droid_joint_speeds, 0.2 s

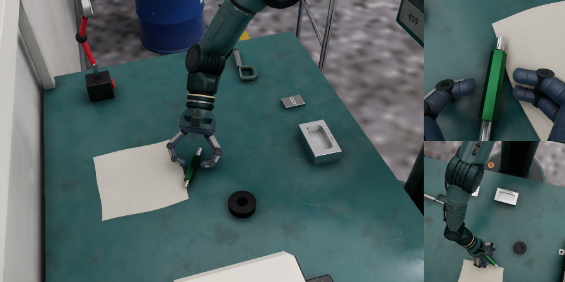R joints 33 -22 95 54 74 45 -58, 625 -10 816, 33 63 -71, 94 -32 15, 32, tips 0 -24 108, 10 23 109, -10 23 109. Torso joints 789. Camera 711 613 1555, -14 -67 -73, -97 26 -5

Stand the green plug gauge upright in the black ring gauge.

[-0.10, 0.11, 0.18, -0.24, -0.06, 0.02, 0.08, 0.70, 0.000, 0.000, 0.000, 0.000, 0.000, 0.000, 0.000, 0.000, 0.000, 0.000]
